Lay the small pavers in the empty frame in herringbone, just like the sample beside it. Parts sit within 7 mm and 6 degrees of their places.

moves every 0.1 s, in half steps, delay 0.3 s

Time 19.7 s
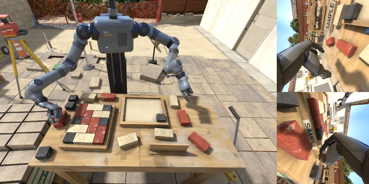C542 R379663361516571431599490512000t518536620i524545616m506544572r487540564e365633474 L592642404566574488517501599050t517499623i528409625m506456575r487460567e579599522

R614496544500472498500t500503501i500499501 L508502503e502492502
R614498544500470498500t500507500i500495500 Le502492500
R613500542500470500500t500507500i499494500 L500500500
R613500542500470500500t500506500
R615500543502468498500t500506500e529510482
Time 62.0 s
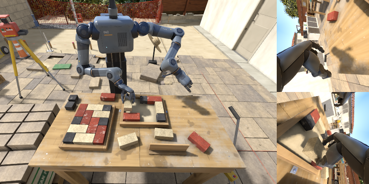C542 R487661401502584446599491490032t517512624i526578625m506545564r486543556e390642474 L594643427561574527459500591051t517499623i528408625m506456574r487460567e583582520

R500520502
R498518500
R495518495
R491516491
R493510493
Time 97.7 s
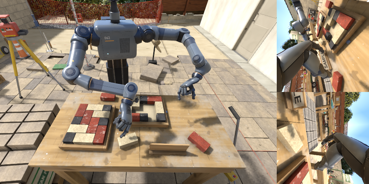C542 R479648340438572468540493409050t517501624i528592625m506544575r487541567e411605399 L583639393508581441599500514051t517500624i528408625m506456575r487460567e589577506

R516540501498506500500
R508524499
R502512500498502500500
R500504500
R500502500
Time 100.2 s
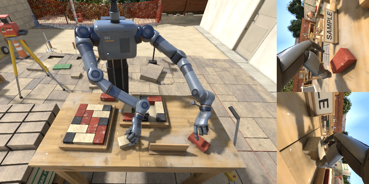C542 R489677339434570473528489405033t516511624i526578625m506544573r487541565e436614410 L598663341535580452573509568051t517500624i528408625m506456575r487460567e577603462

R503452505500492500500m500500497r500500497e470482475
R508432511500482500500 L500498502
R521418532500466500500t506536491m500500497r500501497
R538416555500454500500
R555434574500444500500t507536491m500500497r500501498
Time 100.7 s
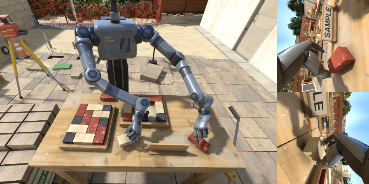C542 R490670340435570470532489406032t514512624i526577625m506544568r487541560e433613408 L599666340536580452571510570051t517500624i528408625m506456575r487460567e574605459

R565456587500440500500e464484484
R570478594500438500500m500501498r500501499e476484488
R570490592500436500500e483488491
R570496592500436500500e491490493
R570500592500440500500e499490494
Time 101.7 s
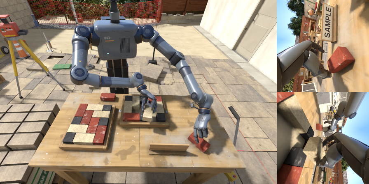C542 R523655379491570429597489478033t516512624i526577625m506545564r486543557e417605399 L599666340536580452571509570051t517500624i528408625m506456575r487460567e575605459

R508506511502494500500
hold
hold
hold
R502506502502502498500
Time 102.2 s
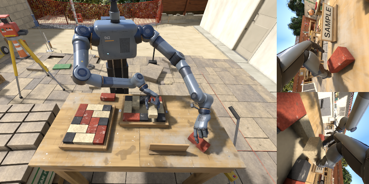C542 R529658386502571429599490493033t516512624i526577625m506545564r486543557e420606400 L599666340536580452571510570051t517500624i528408625m506456575r487460567e574604459

R506516503
R504516503
R502512502
R498514502
R498516502
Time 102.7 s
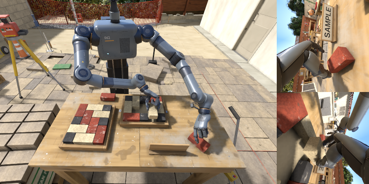C542 R530661387502571430599489492033t516512624i526577625m506545564r486543557e420607401 L599666340536580452571509570051t517500624i528408625m506456575r487460567e574604459

R500518502t507536491
R500518502
R502512502
R502506498
R503502496
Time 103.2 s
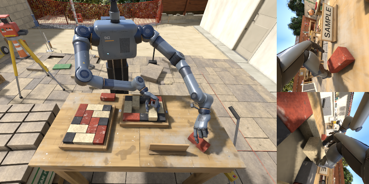C542 R530666387502571430599489492033t517512624i526577625m506545564r486543557e421609402 L599666340536580452571509570051t517500624i528408625m506456575r487460567e574604459

R502502498
hold
hold
hold
R500498500
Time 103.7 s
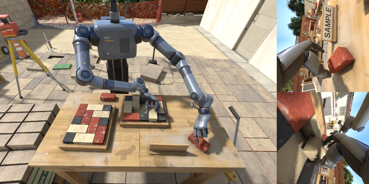C542 R531668386502571430599489492033t517511624i526577625m506545564r486543557e422611403 L599666340536580452571510570051t517500624i528408625m506456575r487460567e574604459

hold
hold
hold
R500498502500500500500
hold
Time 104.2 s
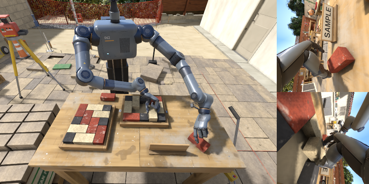C542 R531668386502571430599489492033t517511624i526577625m506545564r486543557e422611403 L599666340536580452571510570051t517500624i528408625m506456575r487460567e574605459

hold
hold
hold
hold
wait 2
R500498498t504530494i498472492 L502510500t500498500i500502500
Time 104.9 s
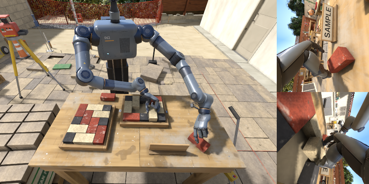C542 R531668387502571430599490492033t517511624i526577625m506545564r486543557e422611403 L599666340536580452571510570051t517500624i528408625m506456575r487460567e574604459

R501502496502500498500t501512499i499489498 L502522500t500496500i499505500
R501502494t500499500i500501500 L502534502500500502500t500496500
L502538500t500496500i499505500
Rt500499500i500502500 L500538498t500496500i499505500
R499500496t500499500i500502500 L500530498t500496500
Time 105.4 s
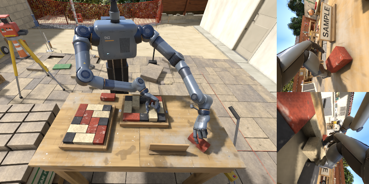C542 R531668387502572431599489492035t517510623i526577625m506545564r486543557e422611403 L599669340536580452571510570047t517497624i527412625m506456575r487460567e573605458

R496490497t500496500i501505500m500500501r500500501 L500518500t500496500i499505500
R492474501498498500500t500492499i501510500m500499505r500499505 L500508500i499505500
R469458515500486500500t499491500i501511500m500498507r500498506 Lt500497500i500505500
R441452529500472500500t500495500m500499507r500498507 Li500499500
R413468541502460500500t500499500m500500506r500499505e389452474 Lt500497500i500499500
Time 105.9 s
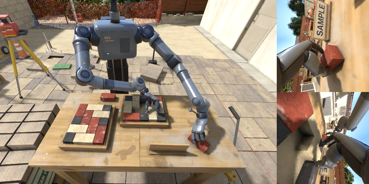C542 R531666386502572431599489492041t517506624i527582625m506545564r486543557e421610403 L599677340535581452571510570038t517492624i527419625m506456575r487460567e569608455

R395488550502452500500m500501504e372448488 Lt500497500
R388498553504448503500t500501500r500500502 Lt500496500
R388502555504446503500 Lt500495500i499506500
R390504555504444503500m500500501 Lt501482498i498520497m500500498r500500498
R388504553504442503500 L498498500t502469493i497531492m500500497r500500497
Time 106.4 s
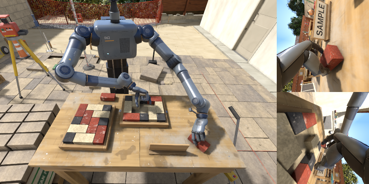C542 R512658396524572435597489524050t517500623i528591625m506544574r487540566e398600398 L600677340535581452571510570035t517489624i527418625m506456575r487460567e569608454

R389504551504440503500 L500490500t503466492i497534490m500500497
R389504551503440505500 L500478500t504464490i497535489m500500497r500500497
R390502554503440505500 L500454500500496500500m500500497r500500497
R390502554503442505500 L495434503498494500500m500500497r500500497
R390506554503444505500 L484414510498490498500m500500497r500500497
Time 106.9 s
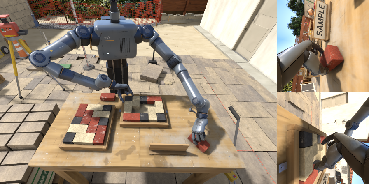C542 R484658411552574457572489569050t517501623i528591625m506544575r487540567e366588409 L600677340535581453571510570031t515486624i526421625m506456571r487460564e569608455

R393510552503448505500 L471402516500486500500
R401520547504454503500 L454402523500482502500t506465491m500500497r500499497
R415528541502462502500 L440414531500480500500
R436530530502472502500 L427428537500478500500
R456528521502480502500 L418438542498478500500t507465491m500499498r500499499
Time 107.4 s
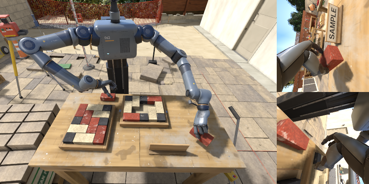C542 R456659425564576488530490595050t517501623i528591625m506544575r487540567e351575421 L596657342540581456564509576031t514486623i527421625m506456567r487460559e578603465

R474520512502488502500 L412454547498476500500
R487510506500494502500 L409466550500476500500
R495504503 L407478552500476500500
L405484552500476500500
L404492554500474500500
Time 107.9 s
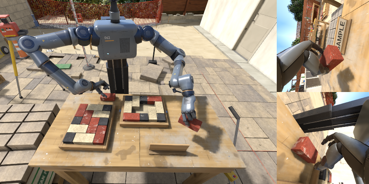C542 R443665432564577501511489599050t517501623i528591625m506544575r487540567e349574425 L576641354548580465547509588032t516486623i527421625m506455564r487458557e581606478

R500500502 L404496554500474500500
L403502551500476500500
L403506551502476500500
L404514554502476500500
L407520552502476500500
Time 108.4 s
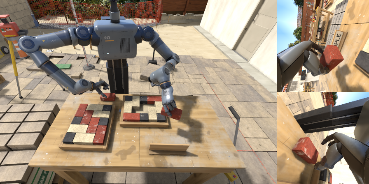C542 R443666432564577502510489599050t517501623i528591625m506544575r487540567e349574425 L551639368555580476526510596032t516486623i527421625m506455564r487458557e574618480

L407528550502478500500
L409534548502478500500
L418542546502480500500
L427546541500484500500
L442544533500488500500
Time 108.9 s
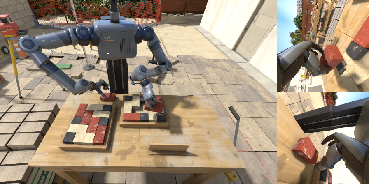C542 R443666432564577502510489599050t517501623i528591625m506544575r487540567e349574424 L527644382559580489505510599032t516486623i527421625m506455564r487458557e560630476

L455538525502490500500
L469528517502492500500
L478520513500494500500e486506496
L487512508
L493504503
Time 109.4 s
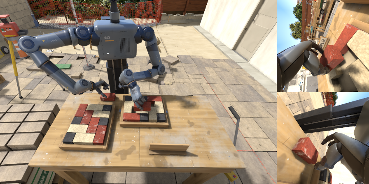C542 R443666432564577502510489599050t517501623i528591625m506544575r487540567e349574424 L511656392560580497492509599032t516486623i527421625m506455564r487458557e547637475

hold
hold
hold
L500504502498498502500
L500514502497498504500
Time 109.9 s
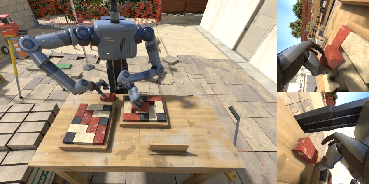C542 R443666432564577502510489599050t517501623i528591625m506544575r487540567e349574425 L508659393560580498490510599032t516486623i527421625m506455564r487458557e545638474

L500516502
L500512502
L500512500
L500516500
L500518502
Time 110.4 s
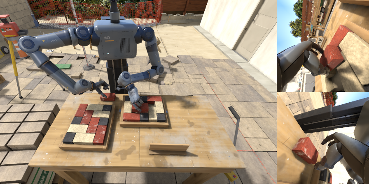C542 R443666432564577502510489599050t517501623i528591625m506544575r487540567e349574425 L508662393559581498489510599032t516486623i527421625m506455564r487458557e545639476

L500518502
L500514500
L500508500
L498502500
L498502500
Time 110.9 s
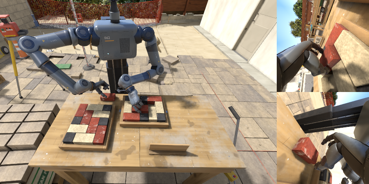C542 R443666432564577502510489599050t517501623i528591625m506544575r487540567e349574425 L508667393559581498489510599032t516486623i527421625m506455564r487458557e545639477

hold
L500500500500500500500
L500500500
hold
L500498500500500500500
hold
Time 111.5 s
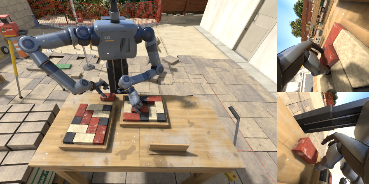C542 R443666432564577502510489599050t517501623i528591625m506544575r487540567e349574425 L508668393559581498489511599032t516486623i526421625m506455564r487458557e545639477

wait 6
R500502500t500502500i500499500 Lt506466492i497534490r500499499
R500510502t500506500i500494500 L500502500t503483498i499517497
R502520502t500506500 Lt499500500i500500501r500501500
R502530502500500498500t500506500i500494500 Lt500501500i500499500r500501501
R500536500t500505500i500494500 L500502500502500498500i500498500
R500532498t500505500i500495500 Lt500501500i500497500
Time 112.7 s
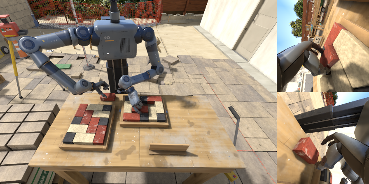C542 R443667432564577502510489599045t517504623i527588625m506544575r487540567e349575424 L508668393559581497489512599033t517487624i526421625m506455564r486457556e545639478

R500526498t500504500i500495500 L500500500t500503500i500496500
R500516500t500503500i500495500 L500488500t500509500i501489500m500501504r500501504
R500508500t500498500i500499500 L502468498500504502500t501511500i502483499m500502507r500501505
Rt501511500i499487499m500500499r500500499 L511438498502514500500i501491500m500502508r500502506
Rt502525497i498475495m500500497r500500497 L523414494505524497500t500504500i500499500m500500506r500501505
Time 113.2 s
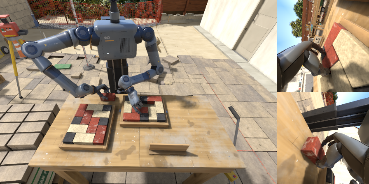C542 R443675433565576502510489599035t517511623i527581625m506544575r487540567e351581423 L508668393559580498489511599038t516490624i527417625m506455564r487458557e545639477

Rt502535493i497465490 L549408483505534495500i500504500m500499504r500500504e569464501
Rm500500497r500500497 L577418474505542495500t500499500e591448514
Rt504536491i497464489m500500497r500500497 L598444467505546495500t500499500e603434539
Rm500500497r500500497 L611468463503548492500m500500501r500500501e602420557
Ri497465489m500500497r500500497 L617486462503548492500
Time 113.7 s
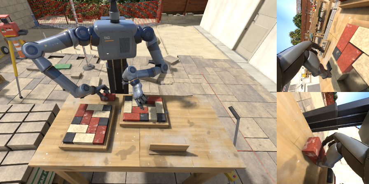C542 R443676433565576502510489599032t516513624i526579625m506544572r487540564e351581422 L516649390559579487510508599051t517500624i528408625m506456574r487460565e553635477

R500498502500498500500 L615494462503548492500
R500490502m500500497r500501497 L611498463501544494500
R502476500 L605500464501538494500
R506450499t507536491m500500497r500501498 L592500470501530496500
R517430495 L577500476499524496500
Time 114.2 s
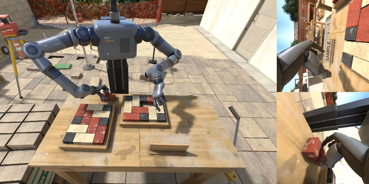C542 R443676432565576502510489599032t514513624i526578625m506544568r487540560e351581422 L546642379554576465552502585050t517499624i528409625m506456575r487460567e579613490

R543418487 L555502482498516498500
R572420479m500501498r500501499 L538506488500510500500
R600440471e550508439 L521506493500506500500
R615464465e573524422 L511504496
R621482462500500500500
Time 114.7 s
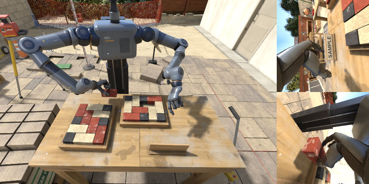C542 R450660430564576502510489599032t516513624i526578625m506544565r487542557e351575423 L565642372547575453571500571050t517499624i528409625m506456575r487460567e587594494

R623490463
R623494463 L500500502
R623496463
R621496463498500500500
R619498464
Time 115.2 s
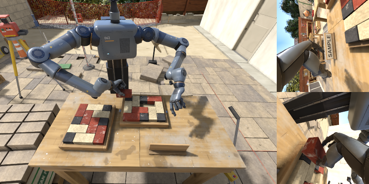C542 R481653421564577503509489599032t516513624i526578625m506545563r486542557e370581404 L568643371546575452572500570050t517499624i528409625m506456575r487460567e588592494

R611504465
R598510469
R572514477
R549516483
R524514490
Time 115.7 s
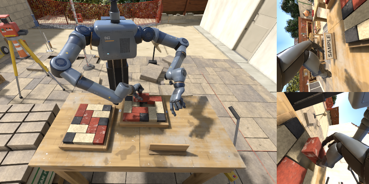C542 R513655411563577503508489599032t516513624i526578625m506545563r486542557e400588393 L568643371546575452572500570050t517499624i528409625m506456575r487460567e588592494

R509508493
hold
hold
hold
R498482500
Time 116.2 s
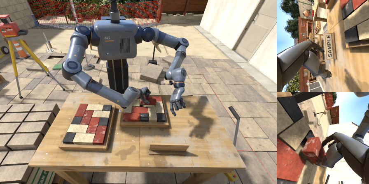C542 R523658408564577503509489599032t516513624i526578625m506545563r486542557e413592394 L568643371546575452572500570050t517499624i528409625m506456575r487460567e588592494

R492464497500502500500
R476442486498508500500
R455430475496514499500t507536491e439448490 L495498503
R434438459496516497500e421452498 L484498510502498502500
R417458448496518497500e410460508 L469498517503492509500
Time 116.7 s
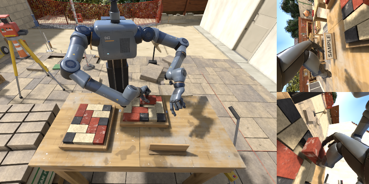C542 R522654407564577502510489599032t516513624i526578625m506545563r486542557e411590393 L568643371546575452572500570050t517499624i528409625m506456575r487460567e588592494

R410476443496520499500e408476518 L449496530504482523500
R408488443496522499500e409482526 L435496542506472537500
R408496443496522499500e418484530 L430496546507466546500
R410498443496522499500 L432498546505464547500
R410496443496522499500 L434504544498464548500
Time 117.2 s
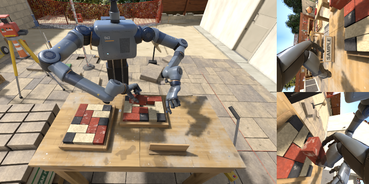C542 R502642394564576487527493596033t518512624i526578625m506545563r486542557e390580394 L560643376541581458565507576050t517499624i528409625m506456575r487460567e587595496

R410498441496520501500 L439514543494464548500
R410498441496520501500 L443526540491466543500
R412498444496520501500 L450536537490470539500
R417498448496518501500 L459544532488474535500
R429496452496514501500 L468544525487478528500
